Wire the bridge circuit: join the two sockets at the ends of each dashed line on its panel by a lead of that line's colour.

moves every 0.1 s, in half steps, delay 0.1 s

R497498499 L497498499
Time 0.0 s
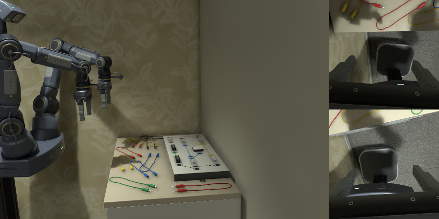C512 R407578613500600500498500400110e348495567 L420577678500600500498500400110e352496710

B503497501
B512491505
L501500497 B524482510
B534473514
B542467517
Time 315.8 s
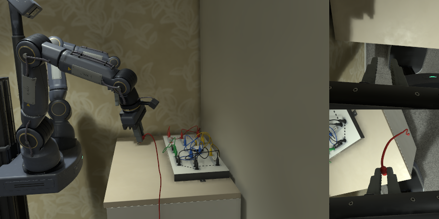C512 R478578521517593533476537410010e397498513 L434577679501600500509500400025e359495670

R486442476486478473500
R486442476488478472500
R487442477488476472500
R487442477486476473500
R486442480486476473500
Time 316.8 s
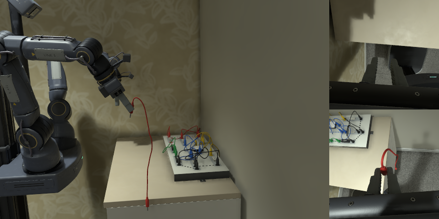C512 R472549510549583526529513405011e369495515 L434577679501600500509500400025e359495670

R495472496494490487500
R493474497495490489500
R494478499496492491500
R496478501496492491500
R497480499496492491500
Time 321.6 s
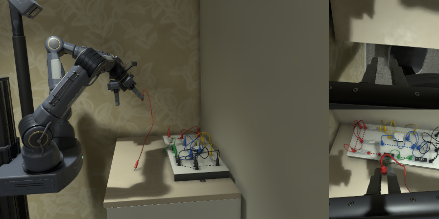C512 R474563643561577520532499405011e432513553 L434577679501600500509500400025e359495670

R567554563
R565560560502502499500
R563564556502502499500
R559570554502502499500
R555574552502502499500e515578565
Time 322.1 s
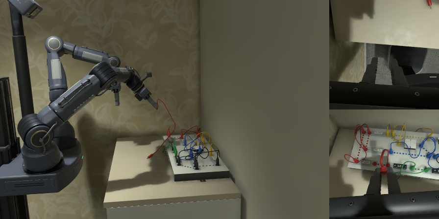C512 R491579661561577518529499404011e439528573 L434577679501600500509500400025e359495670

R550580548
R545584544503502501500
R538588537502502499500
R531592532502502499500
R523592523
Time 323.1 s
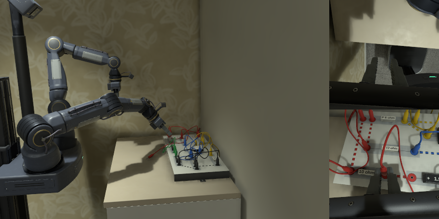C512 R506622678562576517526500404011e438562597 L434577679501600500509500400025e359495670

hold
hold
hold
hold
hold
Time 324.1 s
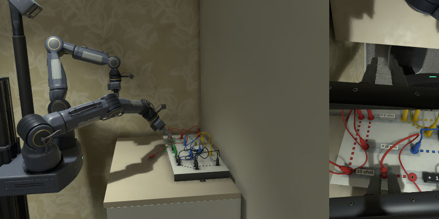C512 R506623677563576517526500403011e439562597 L434577679501600500509500400025e359495670

hold
R498500497
R498504497
R498506497
R498508497
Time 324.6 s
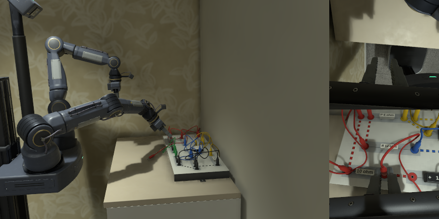C512 R506624677563576517526500403011e439562597 L434577679501600500509500400025e359495670

R499510498
R499510498
R499514498
R496518498499500503500
R495522496
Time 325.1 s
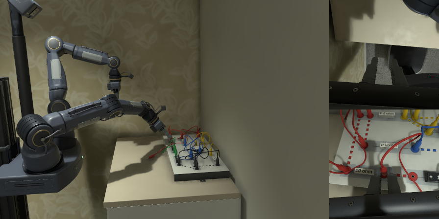C512 R506625677563576517526500403011e439563597 L434577679501600500508500400025e359495670

R492528496499500506500
R491532494
R488538493497500507500
R500500500500500500500
hold
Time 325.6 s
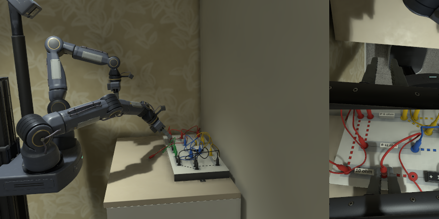C512 R506625677564575517526500403011e439562597 L434577679501600500509500400025e359495670

R500500500499500503500
hold
R497496495
R497494495
hold
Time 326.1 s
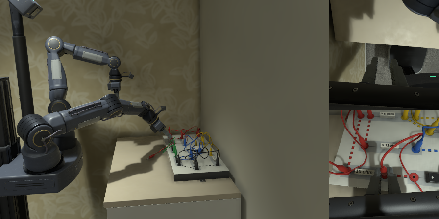C512 R506625678564575517526500403011e439563597 L434577679501600500509500400025e359495670

R498494497
hold
hold
hold
R500494500
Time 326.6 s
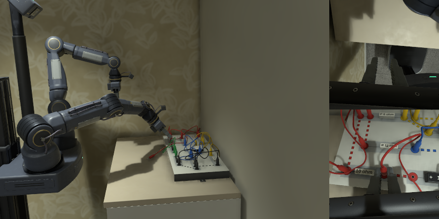C512 R506625677563576517526500403011e439562597 L434577679501600500509500400025e359495670

R501490502
R498492501
R497496499
hold
hold
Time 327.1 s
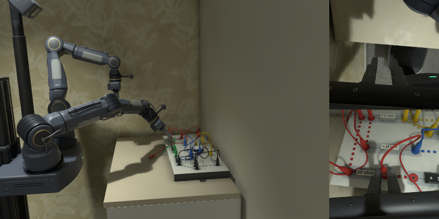C512 R507624678563575517526500403011e438562598 L434577679501600500509500400025e359495670

hold
hold
R501498497
R501502497
R499508498
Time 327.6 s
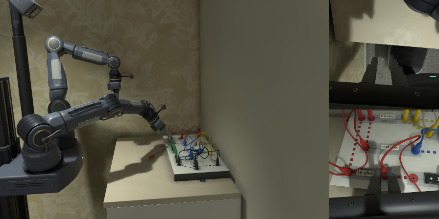C512 R507624678563575517526500403011e438562598 L434577679501600500509500400025e359495670

R498510497
R498510497
R498510497
R498514497
R499512498
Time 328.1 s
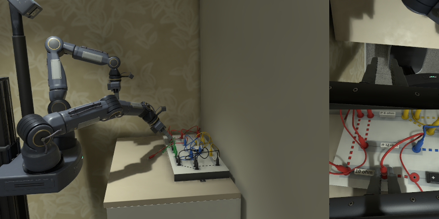C512 R507627678563575517526500403011e438564598 L434577679501600500509500400025e359495670

R498514497499500503500
R495514496
R494516495499500503500
R494520495
R495522496
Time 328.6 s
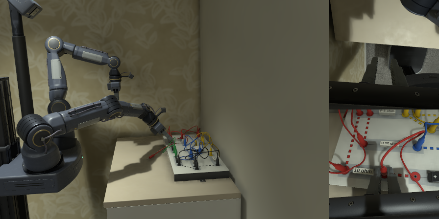C512 R507628678564575517526500403011e438564598 L434577679501600500509500400025e359495670

R494524495
R492524496497500507500
R491526494
R488530493497500509500
R488534493
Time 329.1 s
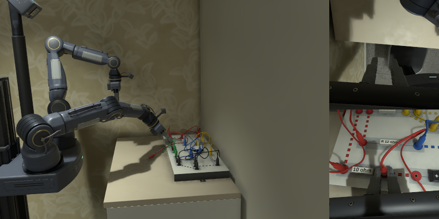C512 R506629678564575517526500403011e438565598 L434577679501600500508500400025e359495670

R499498498500500500500
hold
hold
hold
hold
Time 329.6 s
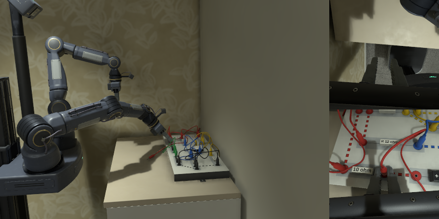C512 R506629678564575517526500403011e438565598 L434577679501600500509500400025e359495670

hold
hold
R499496498
R499494498
hold
hold
R499494498502500499514
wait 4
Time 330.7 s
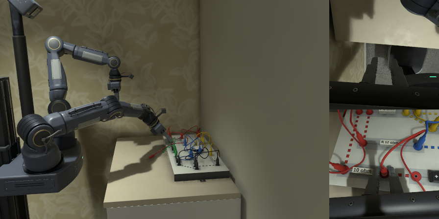C512 R507628678564575517526501403023e438564598 L434577679501600500509500400025e359495670

hold
R491490494499500503500
R481468486499502506500
R468444471498502508500
R455432451498502511500
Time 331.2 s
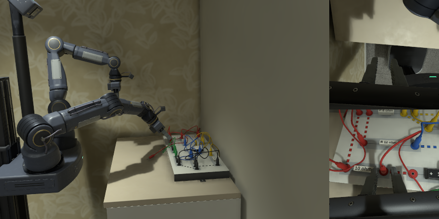C512 R504624676562577517525501403025e439561597 L434577679501600500509500400025e359495670

R449434433496504512500
R451440422495504513500e519426424
R453450416497504514500 L503502493499498503500
R453454406497504514500 L509506489500492510500
R455462405496502512500 L524516474500486517500
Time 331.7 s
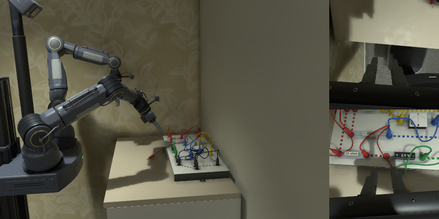C512 R492609657554583513522501402025e444540578 L435577678499600499510499400025e360495671

R457464401496502512500 L541530460497480524500
R457468398496504512500e497452410 L554542448495478525500
R458472400498504511500e492460411 L559548445494480523500
R458476400498502511500e485462411 L558550443494480523500
R459476397498502511500e478460411 L560552442493480522500
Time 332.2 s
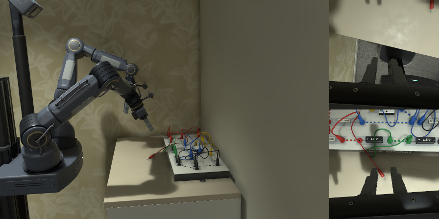C512 R481600632546588510520501402025e443525555 L448587667478597494527500404025e385498674

R462476398496504512500e472464413 L558552443492482520500
R460478399498504511500e466466414 L558554446492482520500
R461480396498502511500e459468412 L558558446492482520500
R461480396498502511500e451470415 L556560447489480520500
R462482398498502511500 L556564450489480520500
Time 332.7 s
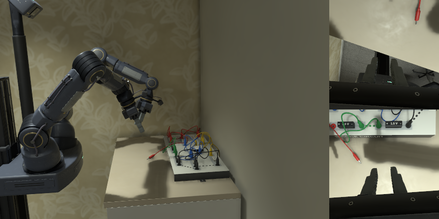C512 R472595605537593507518501402025e434515531 L464602653461590482543500410025e414511672

R463484399498502511500 L553564454489482520500
R462482395498502511500 L549570455486480519500
R463484397498502511500 L545574460486480519500
R465484398498504511500e412476446 L536572468487480516500
R466484397498504511500e405476456 L526566478489482515500
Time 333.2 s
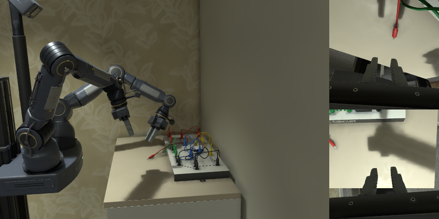C512 R462591578529596505516501401025e414506511 L478621641450579464559501419025e436534668

R463484397498502511500 L514550485489486512500
R465484398498502511500 L505534494493492507500
R465484398498502511500 L500518500497496502500
R463484397498502511500
R462484395498502511500
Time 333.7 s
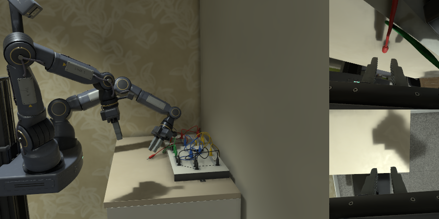C512 R454587550519598503513501401025e385498509 L480631639447572454566501425025e443550669

R463482397498502511500
R466482400498502511500
R465482398498502511500 L499500498
R463482397498502511500
R462480398498502511500
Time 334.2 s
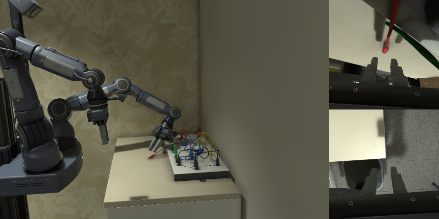C512 R445582523510600502510501401025e368492525 L481631639447572454566500425025e443550669

R465480406498502511500
R471482423498502511500
R478484443498502508500 L498498501
R483488461499502506500
R489494476
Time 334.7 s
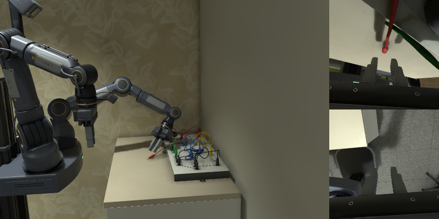C512 R438578502501600501508501400025e368492527 L481631639447572455566500425025e443550669

hold
R496498498
hold
hold
R498500501
hold
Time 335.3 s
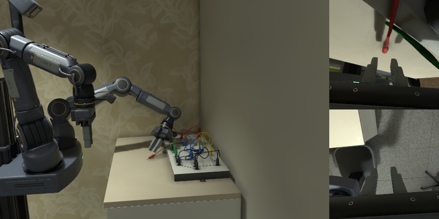C512 R437577500501600501508501400025e368492527 L481631639447572455566500425025e443550669

R499502503
hold
hold
hold
L497508499504500492500
L497516499511502485500
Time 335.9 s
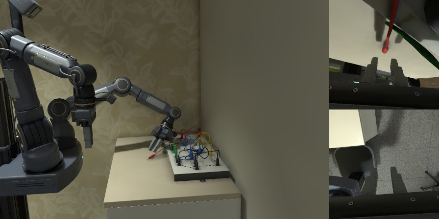C512 R437578501500600501508501400025e368492527 L481632639448572455566500425025e443550669

L497520499515502483500
L499522498515504483500
L499520498510502486500
L497514499508502490500
hold
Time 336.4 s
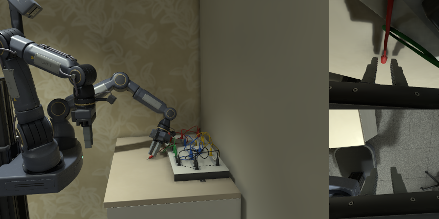C512 R437578501500600501508501400025e368492527 L480637638458583464564500423025e441543667

L498500501
hold
hold
L497498499500500500475
hold
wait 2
